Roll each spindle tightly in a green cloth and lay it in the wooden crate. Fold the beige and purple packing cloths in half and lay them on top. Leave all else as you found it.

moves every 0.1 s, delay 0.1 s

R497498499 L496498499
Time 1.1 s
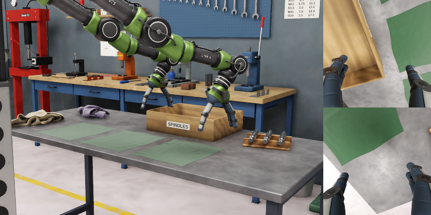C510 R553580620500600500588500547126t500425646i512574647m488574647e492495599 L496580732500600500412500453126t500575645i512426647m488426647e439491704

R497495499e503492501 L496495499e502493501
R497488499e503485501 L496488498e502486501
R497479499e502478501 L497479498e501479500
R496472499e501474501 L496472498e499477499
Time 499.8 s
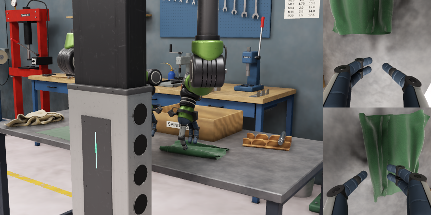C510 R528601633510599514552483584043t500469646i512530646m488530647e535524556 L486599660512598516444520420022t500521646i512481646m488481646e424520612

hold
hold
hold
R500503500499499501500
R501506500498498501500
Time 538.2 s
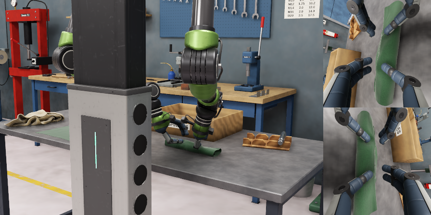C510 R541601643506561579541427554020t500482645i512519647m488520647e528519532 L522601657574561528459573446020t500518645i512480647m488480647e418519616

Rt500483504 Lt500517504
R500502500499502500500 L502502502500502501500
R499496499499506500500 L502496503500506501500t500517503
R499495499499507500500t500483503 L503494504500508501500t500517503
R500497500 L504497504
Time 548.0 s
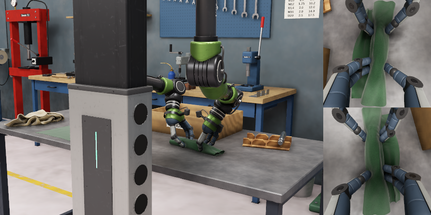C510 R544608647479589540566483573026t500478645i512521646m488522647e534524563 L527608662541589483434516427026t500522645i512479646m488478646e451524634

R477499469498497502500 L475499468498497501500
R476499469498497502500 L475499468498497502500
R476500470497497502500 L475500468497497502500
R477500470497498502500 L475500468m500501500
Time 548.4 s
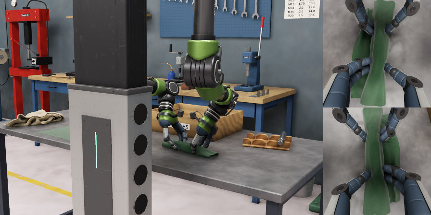C510 R536608636476590536564487576026t500478645i512521646m488522647e531524554 L518608651540590482436513424026t500522645i512479646m488478646e442524627

R478500471498498502500 L476500469497498501500
R479500472498498502500 L477499471498498501500
R480500475498498502500 L479499473498498501500
R482500478498498502500 L481500476498498502500
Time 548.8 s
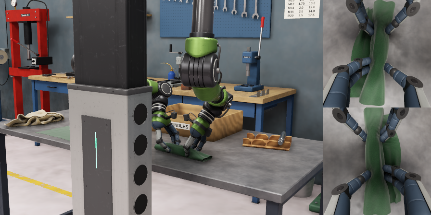C510 R529608626473590533562490578025t500478645i512521646m488522647e528523546 L510608641539590481438510422027t500522645i512479646m488478647e433523621

R484500480 L484500479498498501500
R488500485499498501500 L487500484
R492500489 L491500489499499500500
L495500493
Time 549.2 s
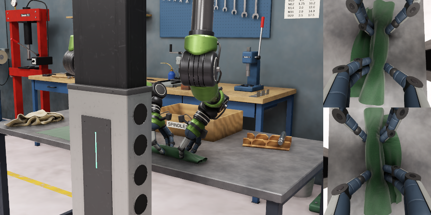C510 R523608619471590531561492579025t500478645i512521646m488522647e528521541 L505607634538590480439508421027t500522645i512479646m488478647e426522618

R498500497
hold
hold
hold
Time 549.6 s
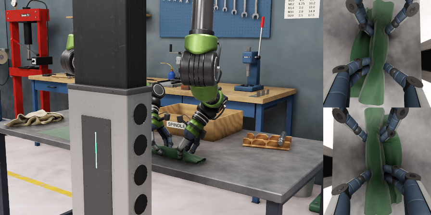C510 R522608618470591530560493580025t500478645i512521646m488522647e528521540 L504608632538590480440507420027t500522645i512479646m488478647e425521618

R500499500503500498500t500499500 L499499500503500498500
R501498500506500495500t500498500i500501500m500501500 L499498501506500496500t500501500i500499501m500500499
R500495499510500492500t500496500i500504500m500502500 L498495500510500493500t500503500i500497501m500498500
R499491498513500490500t500495500i500505500m500504500 L498492499513500490500t500504500i500496500m500496500
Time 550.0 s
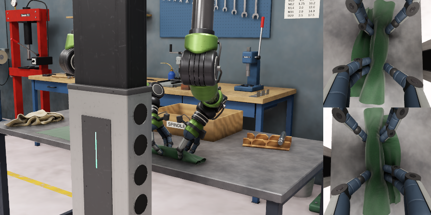C510 R523608618473590534560488579027t500477645i512521647m488522647e527521538 L504607632540590483440511421027t500523645i512478646m488478646e424521617

R498488498515500489500 L499488497515500488500t500504500i500496500
R498486498516500489500 L499486497516500488500
R498489499512500492500 L500489498512500491500
R499493500507500495500
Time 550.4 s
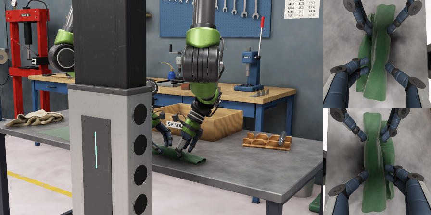C510 R522604618482587546558471577035t500473645i512525647m488525647e528517528 L503604632549587495442529424035t500527645i512475647m488475647e414517616

hold
hold
hold
hold
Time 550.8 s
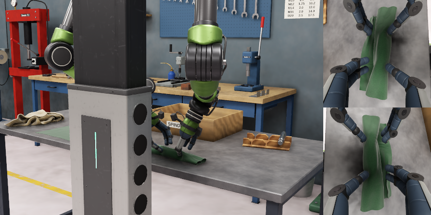C510 R522603618486585551556464575035t500473645i512526647m488526647e529516524 L504603632553585500444536426035t500527645i512474647m488474647e410516616

hold
R500496500505500496500t500504500i500496500m500496500 L500495501505500496500t500496500i500504500m500504500
R501492502511500492500i500495500m500495500 L501491502511500492500t500495500i500505500m500505500
R502490503515500488500t500504500m500495500 L502490503515500488500i500505500
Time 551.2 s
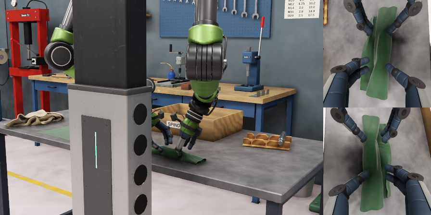C510 R522603618487584552556463574034t500473645i512525647m488525647e530515524 L504602632554584501444537426035t500527645i512475647m488475647e410516616

R503491504517500487500i500499500m500499500 L503491504517500487500t500499500i500501500m500501500
R504494506516500488500t500507498i500494498m500494498 L504494505516500487500t500492497i500506498m500506498
R506498507514500490500t500502500i500498500m500498500 L506497507514500489500t500498500i500502500m500502500
R507501510510500494500t500507498i500494498m500493498 L508501509t500492497i500506498m500506498
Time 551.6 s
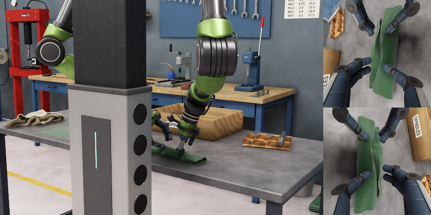C510 R524599620498574567549442565022t500480644i512519646m488519646e536512517 L505599634566574517451558435022t500520644i512480646m488481646e401512621

R508504510t500499501i500501501m500501501 L508505510t500486495i500511496m500511496
R506506509t500506498i500495499m500495499 L507507509t500498500i500502500m500502500
R504507506t500497501i500502501m500503501 L505507506t500506503i500496502m500496502
R502507503i500502501 L503506502
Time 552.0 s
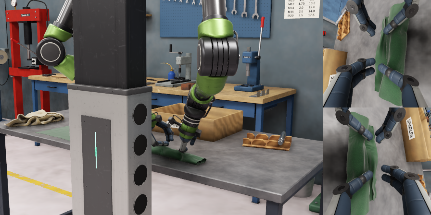C510 R526600624501569572546436561016t500483644i512517646m488516646e537512517 L507601637569570520453564439008t500512642i512487644m488487644e401512622

R501505501t500496502 L501504501
R502503502 L502503502t500503501
R503503504 L503503505t500503501
R507503508t500496501 L506503508501500500500t500504501
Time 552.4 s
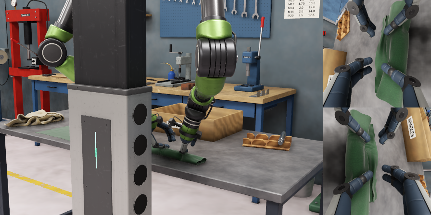C510 R527602624501569572546436561019t500482645i512519647m488519646e536512518 L508602638569570520454564439019t500518645i512481646m488481646e403513621

R509503512 L508503511t500505501
R509503512t500495502 L508504512
R507504510t500495502 L507504510500500500500t500506501
R505503506t500494502 L504503507t500506502
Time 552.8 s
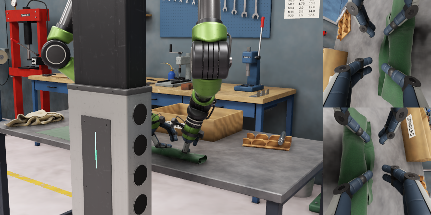C510 R529602628501569572546436561020t500482645i512519647m488519646e533514521 L511602641569569521454564439020t500518645i512481646m488481646e406514619

Lt500506502
Rt500495501 Lt500506502
Rt500495501
hold
hold
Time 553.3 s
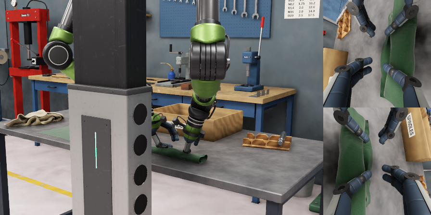C510 R530602629501570572547436561023t500479646i512519647m488519646e531515522 L512602642569570521454564439022t500521646i512481646m488481646e407515618

hold
hold
Rt500496500
hold
Lt500504500
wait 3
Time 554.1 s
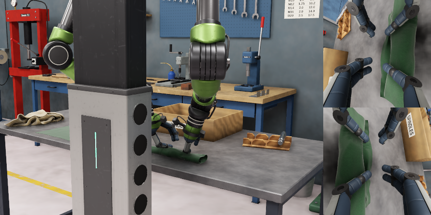C510 R530602629501570572547436561023t500479645i512519647m488519646e531515523 L512602642569570521454564438022t500521645i512481646m488481646e407515618

hold
Rt500497501 Lt500504501
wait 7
Lt500503502
hold
hold
Rt500498501
hold
hold
Lt500504500
hold
hold
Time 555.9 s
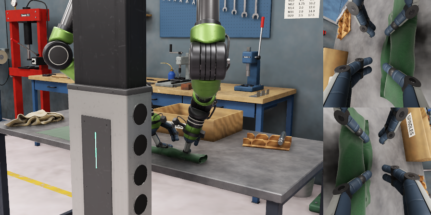C510 R530602629501570572546436561022t500480646i512519647m488519646e531515523 L512602642569570521454564439022t500520646i512481646m488481646e407515618

hold
hold
hold
hold
hold
Rt500497500
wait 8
Rt500496501
hold
hold
hold
hold
hold
hold
hold
Rt500497501
hold
hold
hold
hold
hold
hold
Lt500503500
hold
hold
Lt500504501
hold
hold
hold
hold
hold
R501502501 L501502502
R503502504 L503503504t500504502
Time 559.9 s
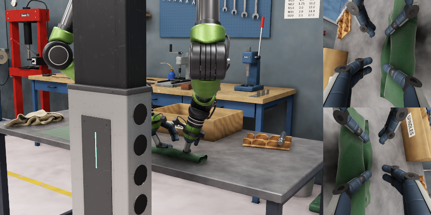C510 R530602629501570572546436561023t500479646i512519647m488519646e531515523 L512602642569570521454564439022t500520645i512481646m488481646e407515618

R507503508 L506503509
R510503512t500498500 L509504512
R512503515 L511504515
R512502516 L512503516
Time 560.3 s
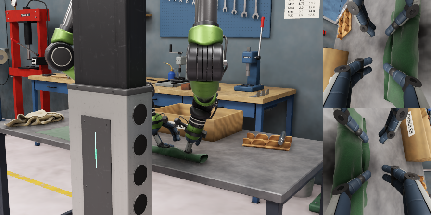C510 R532603631501570572546436561024t500478646i512519647m488519646e530516525 L514603645569570521454564439024t500523647i512481646m488481646e410516617

R510502514 L510502514t500501500
R508501511t500500501 L507502511t500500499
R504501506t500501500 Lt500499499
Lt500499499
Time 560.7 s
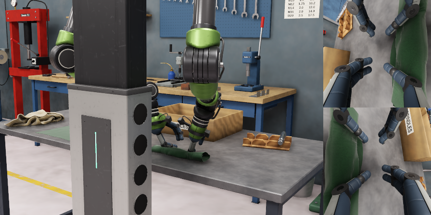C510 R535604636501570572546436561024t500477646i512519647m488519646e528518529 L517603649569570521453564439024t500523646i512481646m488481646e415518616

Rt500501499 Lt500499499
Rt500501499 L500500500
Lt500499500
Rt500501500 Lt500499500
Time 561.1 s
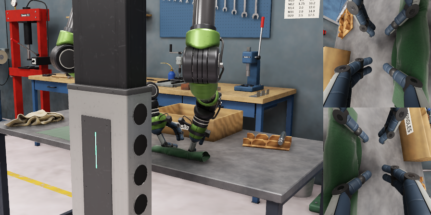C510 R536604636501569572546436561023t500479645i512519647m488519646e528518530 L517603650569570521454564439023t500521645i512481646m488481646e416518616

hold
Lt500499500
L501501500
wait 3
L500495501
R500501500 L500489500
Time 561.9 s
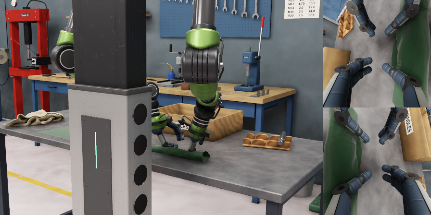C510 R536604636501569572546436561022t500480645i512519647m488519646e528518530 L517604650569570521453564439022t500520645i512481646m488481646e416518616

L499485499
L497484496
L493487491
L490492487
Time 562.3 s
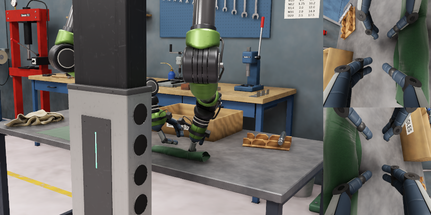C510 R536604636501569572546436561022t500480645i512519647m488519646e528518530 L517599649569570521454564439022t500520645i512481646m488481646e414518616

Rt500499500 L488498485
L489504486
L492508490
L495512494
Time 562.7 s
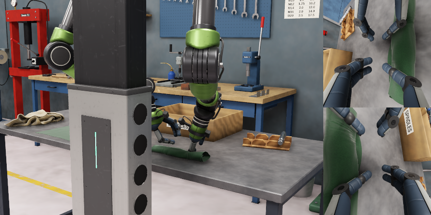C510 R536604636501570572546436561022t500479645i512519647m488519646e528518530 L514598645569570521454564439022t500520645i512481647m488481646e409516616

L499511497
R500499500 L500508499
R500495500
R500490499 L500502500
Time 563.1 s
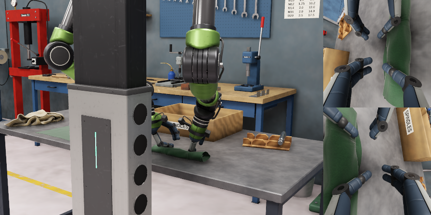C510 R536604636501570572546436561023t500479645i512519647m488519646e528518530 L513602644569569521454564439021t500520645i512481646m488481646e409516617

R499485498 Lt500501500
R497483495
R493486492 Lt500502501
R490491487
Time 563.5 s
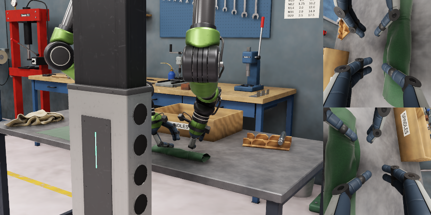C510 R535599635501569572546436561023t500479645i512519647m488519646e528517528 L513602644569570521454564439020t500519645i512481646m488481646e409516617

R489498485 Lt500503501
R489503486
R492509489 Lt500503501
R495512494 Lt500504501
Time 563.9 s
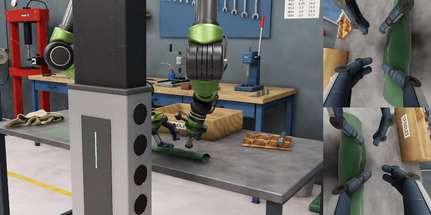C510 R532598631501569572546436561023t500479645i512519647m488519646e530515523 L513602644569570521454564439021t500519645i512481646m488481646e409516617

R498511498
R500508500
R502505502 L501501502
R504503505 L503502504
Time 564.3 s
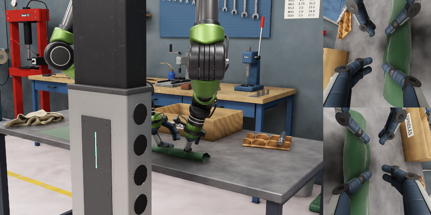C510 R531602630501569572546436561022t500480645i512519647m488519646e531515523 L513602644569570521454564439021t500520646i512481646m488481646e409516617

R507503509t500499501 L506503508
R509503512 L509503512
R511504514 L511504515
R512503515 L512504516t500504500
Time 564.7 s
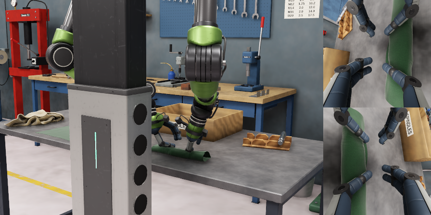C510 R533602633501569572546436561021t500481645i512519647m488519646e529516526 L515602646569570521454564439022t500521646i512481646m488481646e411517616

R512503516t500498500 L511503516t500503500
R512502516t500498500 L511503516
R511501516 L511503516
R511501515 L511502515
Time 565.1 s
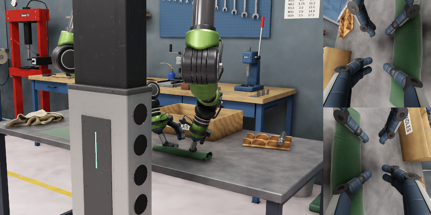C510 R537603638501570572546436561023t500479646i512519647m488519646e528518531 L519603652569570520453564439024t500522646i512481646m488481646e417519616

R510501513 L510502513t500501500
R508501510t500501500 L507501510t500500501
L505501506t500499500
hold
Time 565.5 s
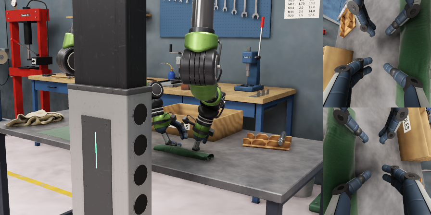C510 R540604642501569572546436561023t500478646i512519647m488519646e527520536 L521603655568570521453564439025t500523646i512481646m488481646e421520617

L501500501t500498499
hold
hold
Lt500499500
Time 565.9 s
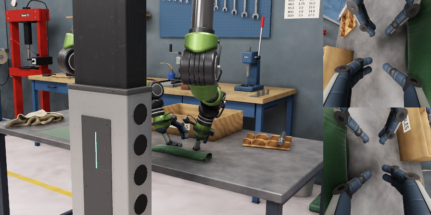C510 R540604642501569572546436561023t500479646i512519647m488519646e527520536 L522604656569570521454564439023t500521645i512481646m488481646e422520617

hold
hold
hold
hold
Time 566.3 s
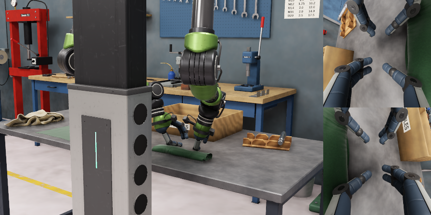C510 R540604642501569572546436561023t500479646i512519647m488519646e527520536 L522604656569570521454564439022t500521645i512481646m488481646e422520617

R500495500502500498500 L499495499502500498500
R499489499504500496500 L499489498504500497500
R497483496 L497483496504500497500
R494480492503500498500 L494480492503500498500
R489483485 L489484486
